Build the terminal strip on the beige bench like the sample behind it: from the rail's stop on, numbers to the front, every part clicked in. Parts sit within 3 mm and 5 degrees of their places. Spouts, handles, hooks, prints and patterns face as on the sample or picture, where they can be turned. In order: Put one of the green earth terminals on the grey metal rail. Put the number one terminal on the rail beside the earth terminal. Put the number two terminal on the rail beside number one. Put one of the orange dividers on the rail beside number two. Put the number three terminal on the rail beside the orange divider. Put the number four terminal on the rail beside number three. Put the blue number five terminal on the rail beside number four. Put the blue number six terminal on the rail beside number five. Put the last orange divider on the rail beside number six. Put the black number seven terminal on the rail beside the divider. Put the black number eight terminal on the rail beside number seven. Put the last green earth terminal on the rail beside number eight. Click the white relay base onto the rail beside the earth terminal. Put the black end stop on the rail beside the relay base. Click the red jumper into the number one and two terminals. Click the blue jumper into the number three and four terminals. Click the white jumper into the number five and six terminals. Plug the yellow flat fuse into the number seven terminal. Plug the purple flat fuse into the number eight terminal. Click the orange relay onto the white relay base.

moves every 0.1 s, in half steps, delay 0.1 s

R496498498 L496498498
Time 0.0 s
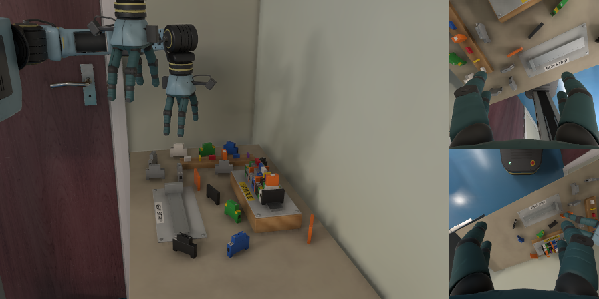C522 R457548441500600500522500598112t519434631i519566631m481566631r481434631e397497392 L475584491500600500478500402112t519566631i519434631m481434631r481566631e428540551

R496496498 L496494498
R496486498e504490502 L498486499e502488496
R496472498e502476501 L498472499e502474496
R496458498e502460501 L498458499e502458496
R496446498e501452503 L496444498e502450496
R496436498e502448505 L496434498e502444496
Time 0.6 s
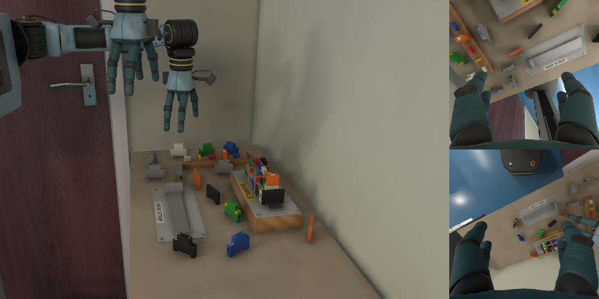C522 R457545441500600500522500598112t519434631i519566631m481566631r481434631e397493392 L475581491500600500478500402112t519566631i519434631m481434631r481566631e428536551

R496436498e502448505 L496434498e502444496
R496440498e503450504 L496442498e502446496
R496446498e504450502 L498446499e502448496
R496448498e504450502 L498448499e501448498
R496448498e504450502 L498446499e501448498
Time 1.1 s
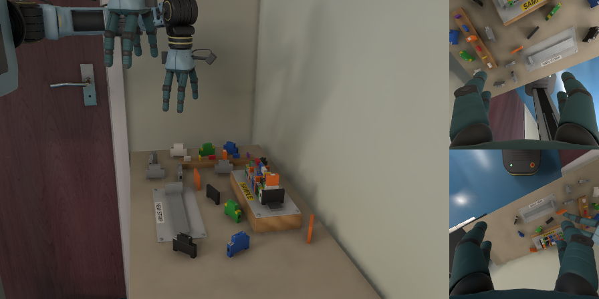C522 R457531441500600500522500598112t519434631i519566631m481566631r481434631e397481393 L475567491500600500478500402112t519566631i519434631m481434631r481566631e428524551

R496448498e504450502 L496448498e501448498
R496446498e504450502 L496444498e501446498
R496446498e504450502 L496444498e502446496
R496444498e503450504 L496444498e502446496
R496446498e503450504 L496446498e502448496
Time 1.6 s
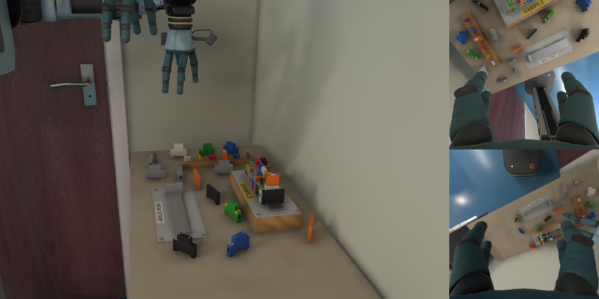C522 R457520441500600500522500598112t519434631i519566631m481566631r481434631e397470393 L475556491500600500478500402112t519566631i519434631m481434631r481566631e428512551

R496448498e503450504 L496448498e501450498
R496456498e504452500 L498454499e501452498
R496466498e505460498 L498466499e501460498
Re504476500 Le501474498
L496492498
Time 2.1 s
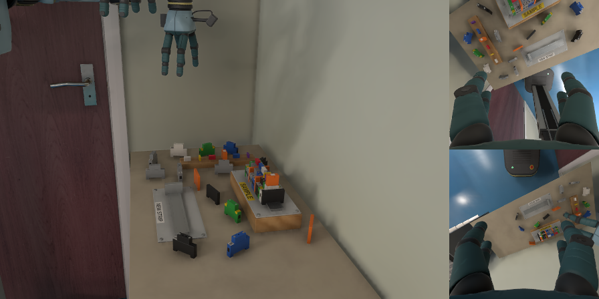C522 R457509441500600500522500598112t519434631i519566631m481566631r481434631e397459392 L475545491500600500478500402112t519566631i519434631m481434631r481566631e428501551

hold
hold
R479496500500492500500 L492496507
R461496501501482503500 L486496513499500497500
R436496504500466504500 L481498522
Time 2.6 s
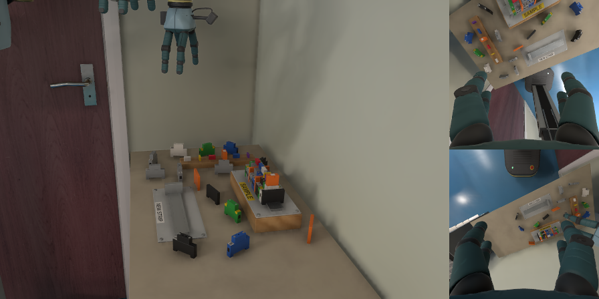C522 R456509442500600500520500598112t519434631i519566631m481566631r481434631e397457392 L475545492500600500478500402112t519566631i519434631m481434631r481566631e427500551

R423496504501452507500 L478498524500502496500
R416496505500430509500 L476498532500502496500
R417498503500414513500 L473498538499504493500
R419506502497402514500 L471502546498504492500
R424516502494398515500 L467508548497504489500
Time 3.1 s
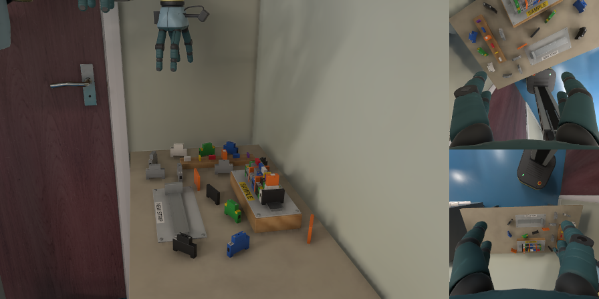C522 R439508443494600498474501596112t519434631i519566631m481566631r481434631e394455385 L470545499504600499477500403112t519566631i519434631m481434631r481566631e422500558

R435534503491398513500 L464514554498506487500
R446550503489398512500 L463522553497506485500
R461564501487398511500 L465536547497506485500
R470572502486398509500 L472548539496506486500
R478576502486398506500 L477560531496506486500
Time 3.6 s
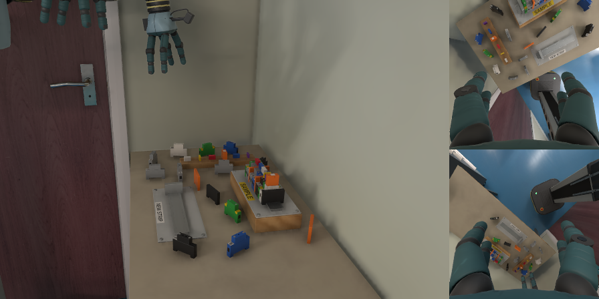C522 R428518444492598484414501550112t519434631i519566631m481566631r481434631e396459384 L464550510515599496472500404112t519566631i519434631m481434631r481566631e409501571

R485580503486398504500 L480566525496506486500
R487580502485400503500e520524522 L483570518495506484500
R488582505485400499500 L484570512495506484500
R492582507486400497500 L486572509494506486500
R493582508488398493500 L488574509496506486500
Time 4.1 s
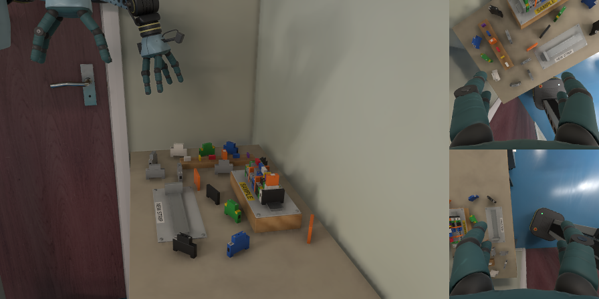C522 R425535444507596472403500476112t519434631i519566631m481566631r481434631e401465387 L461565515525596492468500405112t519566631i519434631m481434631r481566631e398502577

R493582508489398492500 L490576506497506489500
R493586508490398490500 L493576505498504492500
R493598510491404488500 L494570503498502495500
R491614509492414489500 L495566502498502495500
R490630506497440494500 L495560502
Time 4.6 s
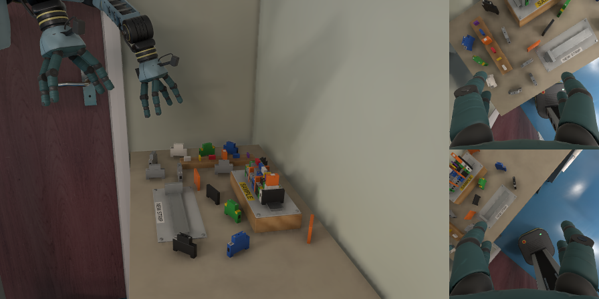C522 R425555447534592478446500416112t519434631i519566631m481566631r481434631e405470390 L460581517531594489465500406112t519566631i519434631m481434631r481566631e396504578

R489638503499466497500 L496554500
R493630501501486498500e524568540 L497544501
R496614500 L496536498
R496588498 L498530499
R496562498 L496524498
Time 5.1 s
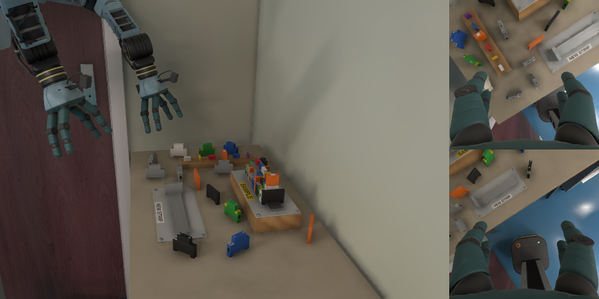C522 R425583448539591485466500406112t519434631i519566631m481566631r481434631e410483397 L460592517532594488465500406112t519566631i519434631m481434631r481566631e398507577

R496536498 L496516498
hold
hold
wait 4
R496498495 L496496498
hold
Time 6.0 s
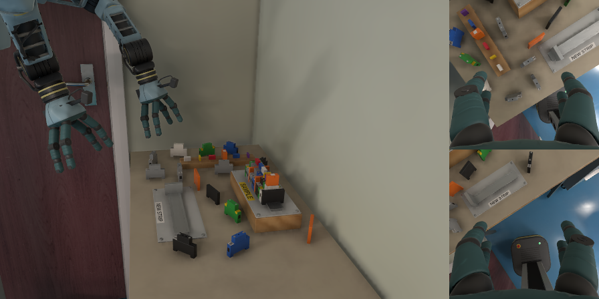C522 R424589448540591485465500406112t519434631i519566631m481566631r481434631e411489399 L459595517532594488465500406112t519566631i519434631m481434631r481566631e399508576

hold
hold
hold
B502499502
B507498506
L497498496 B515496513
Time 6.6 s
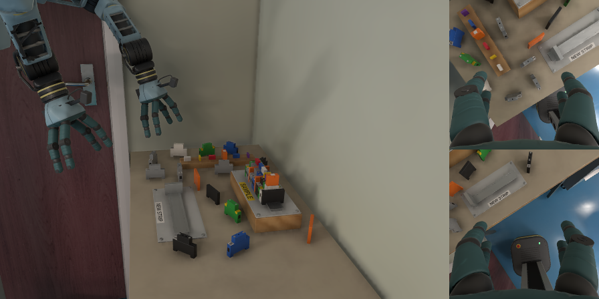C522 R424589448540591485465500406112t519434631i519566631m481566631r481434631e411489399 L459595517532594488465500406112t519566631i519434631m481434631r481566631e399508576

B523493521
B530491528
B537490534
B544488540
B549487545
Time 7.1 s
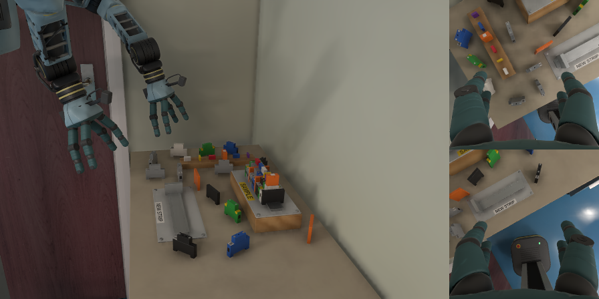C522 R437589448541591489473500404112t519434631i519566631m481566631r481434631e428489399 L466595520533594491473500404112t519566631i519434631m481434631r481566631e401509574

B553486549
B556486551
R498498499 B559485553
B560485554
B560484555
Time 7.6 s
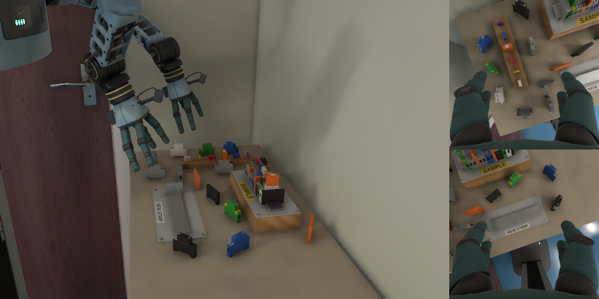C522 R464589454542591496491500400112t519434631i519566631m481566631r481434631e464489403 L480595530534594497490500400112t519566631i519434631m481434631r481566631e406508572

B558485554
B556485551
B553486548
B548487544
B542489539
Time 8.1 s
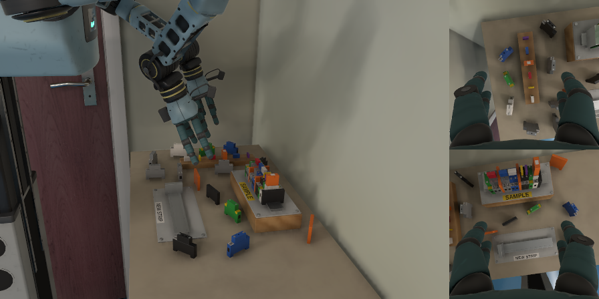C522 R492589465542591504510500400112t519434631i519566631m481566631r481434631e501489416 L493595543534594503509500400112t519566631i519434631m481434631r481566631e412508569

B536490533
B530492527
B522494520
B514496513
B506498506
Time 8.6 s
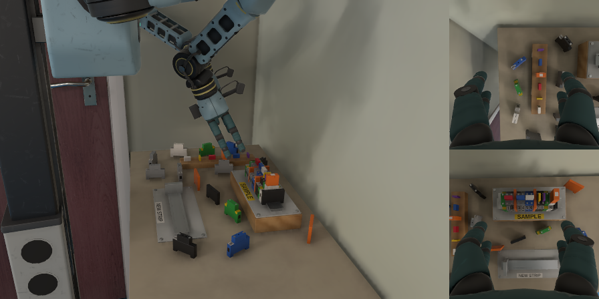C522 R507589475541591509521500402112t519434631i519566631m481566631r481434631e522489426 L499595552533594507521500402112t519566631i519434631m481434631r481566631e415508569

hold
hold
hold
hold
hold
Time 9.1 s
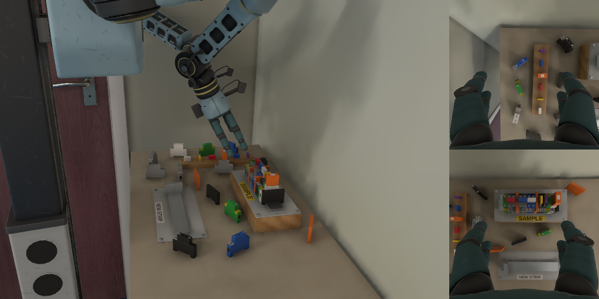C522 R507589475541591510522500403112t519434631i519566631m481566631r481434631e524489427 L499595552534594508522500402112t519566631i519434631m481434631r481566631e416508569

hold
hold
R493498480499500502500 L487498482499504502500
R490500460499500506500 L479498464500512504500
R487500432497500514500 L468500437499530511500
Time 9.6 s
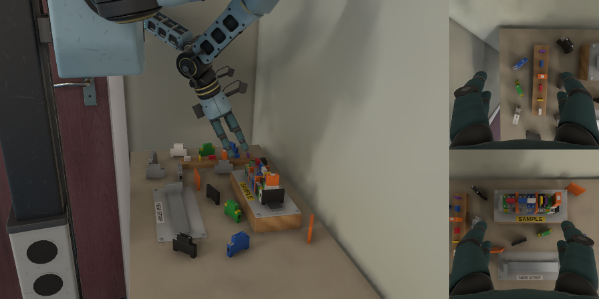C522 R508589475541591510522500402112t519434631i519566631m481566631r481434631e524489427 L499595552533594508522500402112t519566631i519434631m481434631r481566631e416508569

R484502407495500522500 L459500416500550516500
R480504380492500532500 L446502389501572523500
R476510362491502538500e537480388 L435502372503586529500
R475516366491502538500e531496383 L434504374504586530500
R476522385492502532500e528516385 L440504388506574526500
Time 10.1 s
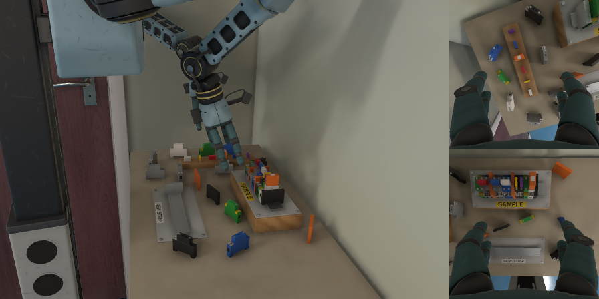C522 R504590455525597506522500403112t519434631i519566631m481566631r481434631e531486411 L489595533522598497482501402112t519566631i519434631m481434631r481566631e417510569

R481530417495500522500e520544404 L452504413507552517500
R488534446e513556430 L463504437503532511500
R493528471497500505500e507542461 L477502463502516505500
hold
hold
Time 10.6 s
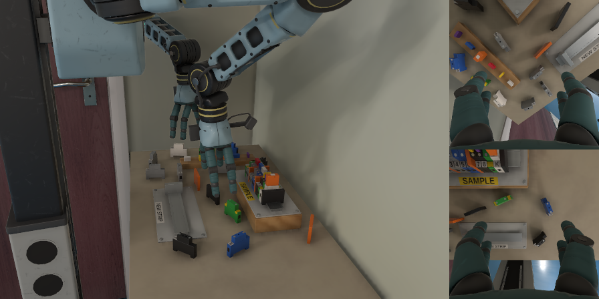C522 R500596437509600503522501402112t519434631i519566631m481566631r481434631e535493392 L479596515508600496447500415112t519566631i519434631m481434631r481566631e424515568

hold
hold
hold
hold
L499500497
R498500499
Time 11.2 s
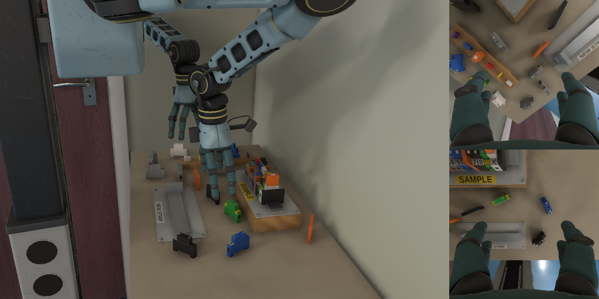C522 R500597437509600502522500402112t519434631i519566631m481566631r481434631e535494392 L479596515507600495446500416112t519566631i519434631m481434631r481566631e425515568

L498502499
hold
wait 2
L506498514500502500500t500494500i500506500m500506500r500494500
L512498532499506497500t500492501i500507501m500507501r500493501
L523498558497514494500t500490503i500516504m500516504r500484504
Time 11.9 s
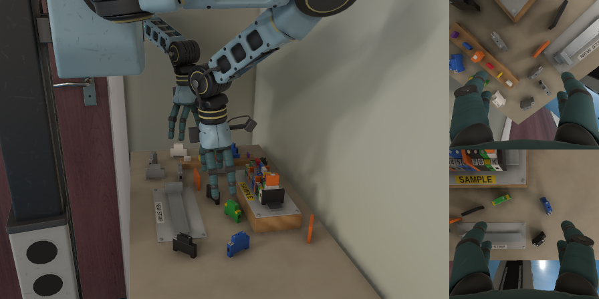C522 R500597437509600502522500402112t519434631i519566631m481566631r481434631e535494392 L479597515507600495446500416112t519565631i519435631m481435631r481565631e425515568

L528498579494524490500t500496500i500504500m500504500r500496500
L537500604491536488500t500498499i500502499m500502499r500498499
L543506623487544486500
L545530627485548485500t500498499i500501499m500501499r500499499
L541558618485548485500t500499500i500501500m500501500r500499500
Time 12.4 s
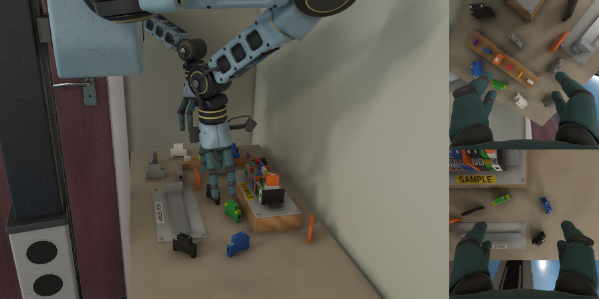C522 R500597437509600502522500402112t519434631i519566631m481566631r481434631e535494392 L486597533511599488430499428097t519557631i519443632m481443632r481557632e417509569

L530582584489536487500t500489501i500517502m500517502r500483502
L516590550493522492500t500499500i500502500m500502500r500498500
R499500497 L507582520t500493501i500510501m500510501r500490501
L500564504501504498500t500504499i500494498m500494498r500506498
L497538496503502499500
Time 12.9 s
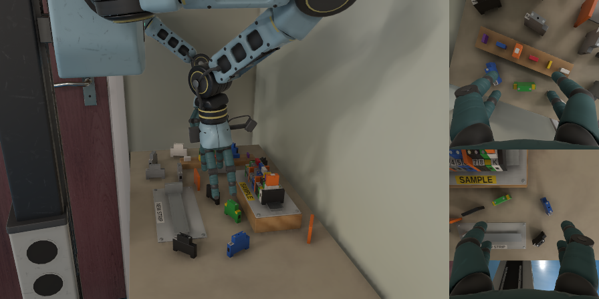C522 R500597437509600502522500402112t519434631i519566631m481566631r481434631e535494392 L493613551515596476415499447084t519551632i519451633m481451633r481549633e423514568

L497516496
L497504496
hold
hold
L499518497t500494500i500506500m500506500r500494500e514506499
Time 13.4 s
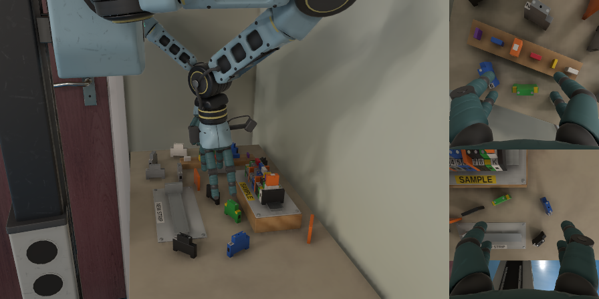C522 R500597437509600502522500402112t519434631i519566631m481566631r481434631e535494392 L493618551515596476415500447091t519554631i519446631m481446631r481554631e425517568

L499538497t500488500i500512500m500512500r500487500e523516494
L499546497t500488500i500512500m500512500
L496542498t500488500i500512500m500512500r500488500
L496526498t500488500i500512500m500512500r500488500
L498514499t500488500i500512500m500512500r500488500
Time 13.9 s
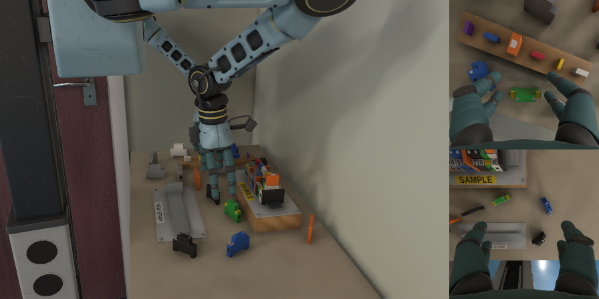C522 R500597437509600502522500402112t519434631i519566631m481566631r481434631e535494392 L493625551514596476415500447068t519541631i519458631m481458631r481542631e428520567

Lt500490500i500512500m500512500r500489500
L499500497t500495499i500509499m500509499r500491499
L499500497t500490497i500518495m500521495r500479495
Lt500483494i500528490m500533489r500467489
Lt500485495i500523491m500532490r500468490
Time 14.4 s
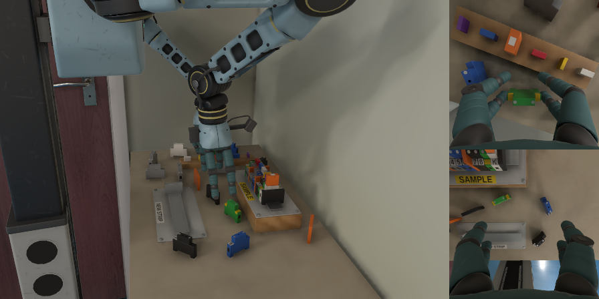C522 R500597437509600502522500402112t519434631i519566631m481566631r481434631e535494392 L492627551515596477415500447038t519527630i519474630m481466631r481534631e429521566

L499496497t500495499i500508498m500525494r500474494
L499482497t500512505i500481507m500507500r500493500
L499462497m500508500r500492500
L497434496m500510500r500490500
L495414488m500511500r500488500
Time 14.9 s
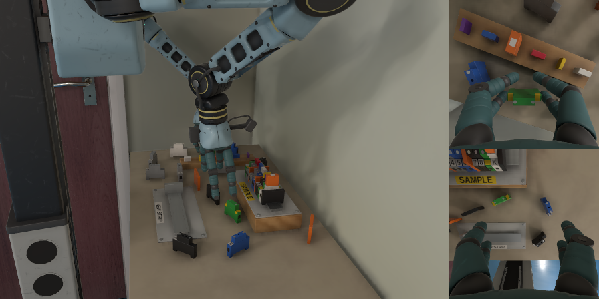C522 R500597437509600502522500402112t519434631i519566631m481566631r481434631e535494392 L493624551515596477415500447027t519524630i519481629m481466631r481534631e428519567

L489404458500504500500m500513499r500487499
L479406421500508500500i500499500m500514498r500486498
L470430384499514502500m500515498r500485498
L463456362499518502500m500517497r500484497
L458480350499522502500m500518497r500483497
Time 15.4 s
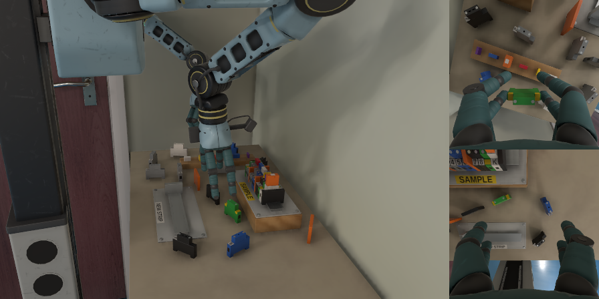C522 R500597437509600502522500402112t519434631i519566631m481566631r481434631e535494392 L490606540514596477413501450038t519527631i519473631m481466632r481534632e420511569

L457492347497522501500m500519496r500481496
L457496347498522499500m500520496r500480496
L455498347498522499500m500521495r500479495e553540490
L455500347500522500500m500522495r500478495
L456506349499520502500m500523494r500477494
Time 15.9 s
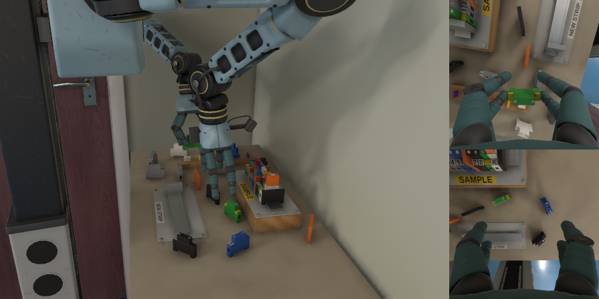C522 R500597437509600502522500402112t519434631i519566631m481566631r481434631e535494392 L481604508510596475406501465038t519527631i519473631m481466632r481534632e425517568

L459522353499518502500m500524494r500476494
L461542365497516501500m500525493r500475493
L472566401498512499500m500526493r500474493
L482580440m500527492r500473492
L491576475m500528492r500472492
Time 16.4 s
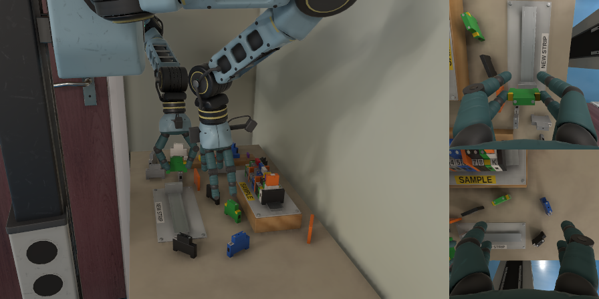C522 R500597437509600502522500402112t519434631i519566631m481566631r481434631e535494392 L472610478506596473402500478038t519527631i519473631m481466632r481533632e440533559

L495562493m500529491r500471491
L497538501m500530491
Lm500531490r500470490
Lm500532489r500469489
Lm500533489r500468489
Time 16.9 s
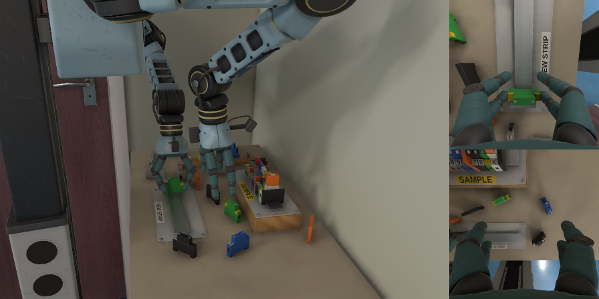C522 R500597437509600502522500402112t519434631i519566631m481566631r481434631e535494392 L471623475506596473402500479038t519527631i519473631m481467632r481533632e442539555

Lm500534488r500467489
Lm500534488r500466488
L499502506m500535487r500465488
L499504511m500536487r500464487
L499508511502500501500m500537486r500463486
L499512506r500462486
L498516504m500538485r500461485
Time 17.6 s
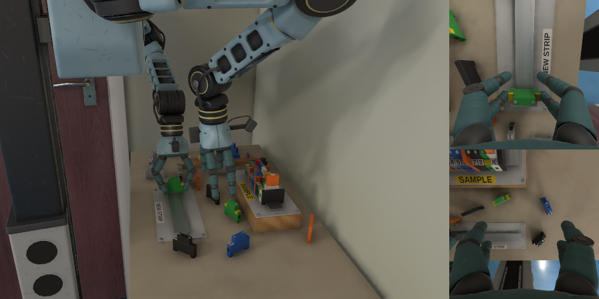C522 R500597437509600502522500402112t519434631i519566631m481566631r481434631e535494392 L471623477506596473402500479038t519527631i519473631m481467632r481534631e441538555

L497520501m500539485r500460485
L499522497r500459485
L499524497m500540484r500458484
L499522497
L499522497m500541484r500457483
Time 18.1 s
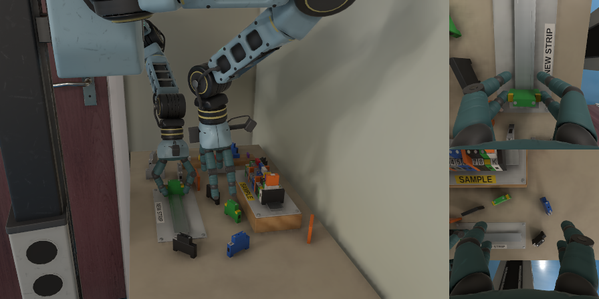C522 R500597437509600502522500402112t519434631i519566631m481566631r481434631e535494392 L471626477506596474402500479038t519527631i519473631m481467631r481533631e441539554

Lm500542484r500456483
Lm500543484
hold
L499514497
L498504499
L498494499
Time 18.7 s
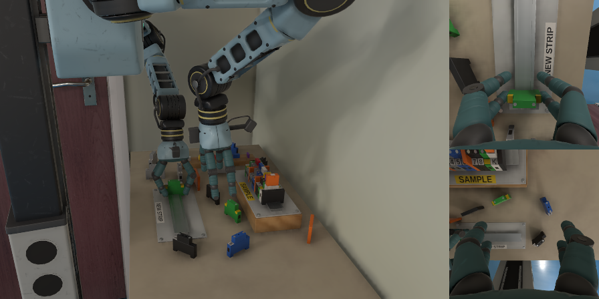C522 R500597437509600502522500402112t519434631i519566631m481566631r481434631e535494392 L471627477505597475402500479038t519527631i519473631m481467631r481533631e442540554

L498492499
Lm500543483
hold
L498496499
hold
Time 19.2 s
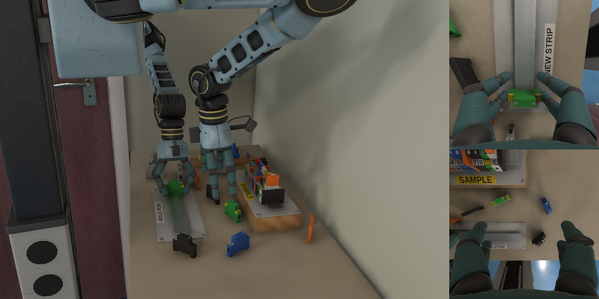C522 R500597437509600502522500402112t519434631i519566631m481566631r481434631e535494392 L471626477505596474402500479038t519527631i519473631m481468631r481534632e441539554

hold
L498500499t500513500i500487500m500532489r500467489
L498504499t500525500i500475500m500520497r500479496
L498500499t500525500i500475500m500515499r500483498
L498494499t500516499m500511500r500487499
L498480499m500508500r500491500
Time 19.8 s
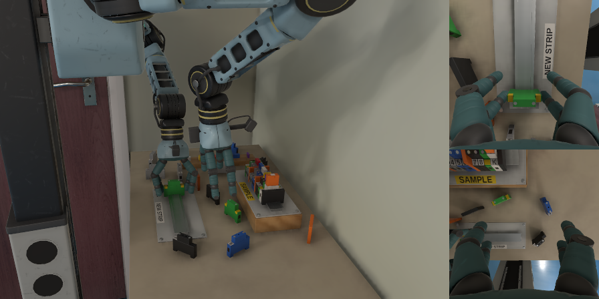C522 R500597437509600502522500402112t519434631i519566631m481566631r481434631e535494392 L471626477506596474402500479077t519548632i519454632m481466632r481534632e441539555

L500464500500496500500m500504500r500494500
L503452504501482498500m500500501r500498501
L504450509503460499500m500497500r500502500
L506458514504432502500m500489500r500508500
L509468521505410503500m500482499r500517499
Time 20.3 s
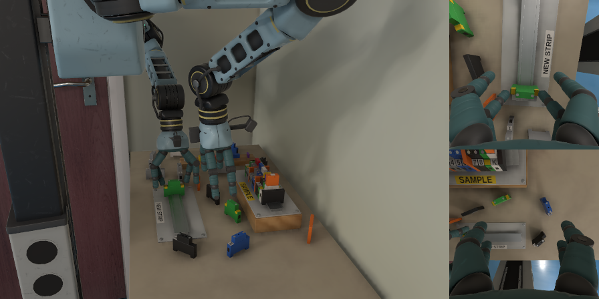C522 R500597437509600502522500402112t519434631i519566631m481566631r481434631e535494392 L472619478509596475405500469091t519554631i519446631m481466633r481533633e439537557

L509478525504398505500m500483498r500518498
L509484525504392505500m500488498
L508488527504390505500e479520489
L504492530504390505500m500497499r500504499
L504494531503392506500
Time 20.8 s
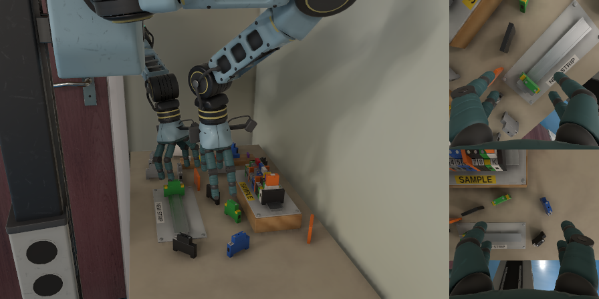C522 R500597437509600502522500402112t519434631i519566631m481566631r481434631e535494392 L474614484519598488450499413091t519554631i519446631m481448631r481552631e431540556

L501494532502392505500
L500494534502390505500
L497496535500390504500
L495498534499390506500
L491498534497392505500
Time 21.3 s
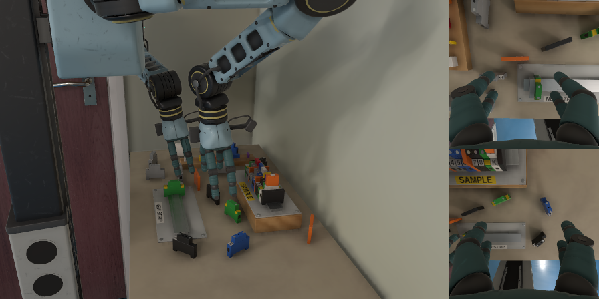C522 R500597437509600502522500402112t519434631i519566631m481566631r481434631e535494392 L475612492517598505530500405091t519554631i519446631m481446631r481554631e427544553

L489498533497392505500
L487500532495392504500
L485500528495390504500
L484500525496390503500
L483500523495392502500
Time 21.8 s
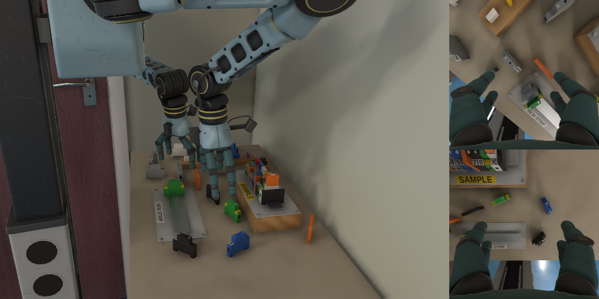C522 R500597437509600502522500402112t519434631i519566631m481566631r481434631e535494392 L473612499505599511590500457091t519554631i519446631m481446631r481554631e422546551

L484502521496392500500
L483502518494392499500
L484502517495392497500
L483502514495392497500
L484502512496392495500
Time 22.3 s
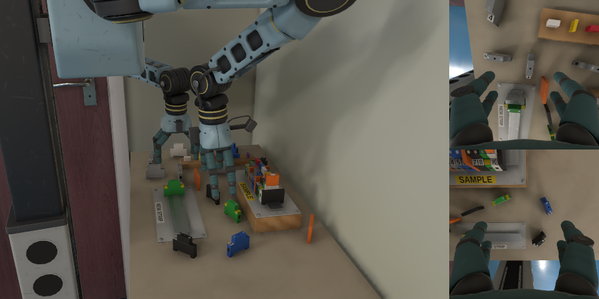C522 R500597437509600502522500402112t519434631i519566631m481566631r481434631e535494392 L469613504497600507593500537091t519554631i519446631m481446631r481554631e414546550

L486502509497390496500
L489502508498390495500
L493504505498390495500
L493506505498394495500
L495510509498404495500
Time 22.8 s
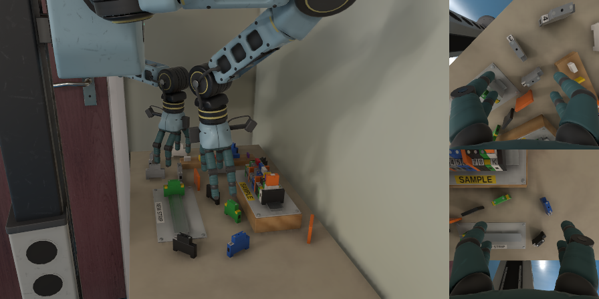C522 R500597437509600502522500402112t519434631i519566631m481566631r481434631e535494392 L467613506497600501535500594091t519554631i519446631m481446631r481554631e406547547

L498514512500420496500
L499524511502446496500
L499530506501470498500
L498526504501488498500
hold
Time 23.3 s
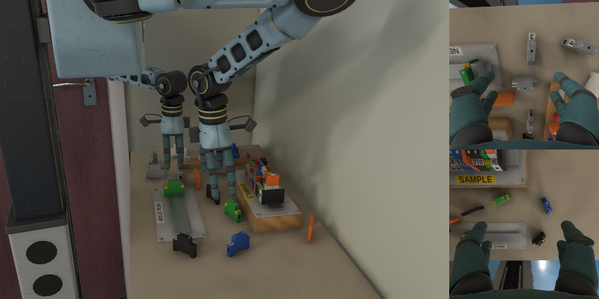C522 R500597437509600502522500402112t519434631i519566631m481566631r481434631e535494392 L466618508499600500481500598091t519554631i519446631m481446631r481554631e400548542

hold
hold
hold
L499518497
L499536497
L499548497
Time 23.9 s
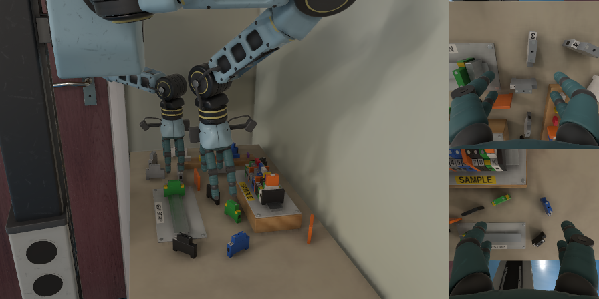C522 R500597437509600502522500402112t519434631i519566631m481566631r481434631e535494392 L467620508500600500480500598091t519554631i519446631m481446631r481554631e400549542

L498544499
L498530499
hold
hold
hold
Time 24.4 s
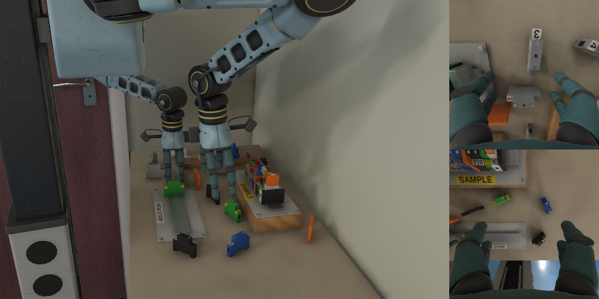C522 R500597437509600502522500402112t519434631i519566631m481566631r481434631e535494392 L466628508500600500480500598091t519554631i519446631m481446631r481554631e400551539

Lm500507500r500492500
Lm500514502r500486502
Lm500514501r500486501
Lm500514501r500486501
Lm500514500r500486500
Lm500514499r500486499
